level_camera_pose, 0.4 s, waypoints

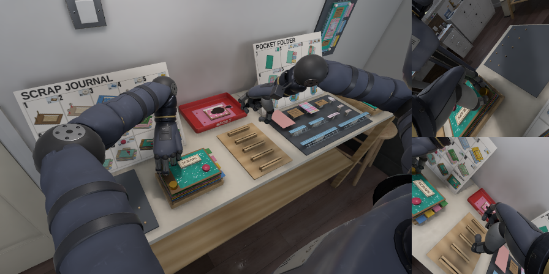R 173 426 541, 0 100 0, -71 0 70, 24, tips 17 20 106, 17 74 108, 7 44 74, -10 40 66, -22 39 60. L -96 519 410, 0 100 0, -14 0 99, 20, tips 16 -27 124, 23 -63 125, 6 -62 125, -10 -41 60, -22 -40 54. Base. Camera 598, 4 69 72, 100 -6 0
R543607385500600500429500570024t500500500i500500500m500500500r500500500l500500500 L476630352500600500486500599020t500500500i500500500m500500500r500500500l500500500 B500500500

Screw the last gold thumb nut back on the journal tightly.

R543606385500600500429500570024l501500500 L476630352500600500419500558032t500504500i500494500m500491500r500500502l500500502
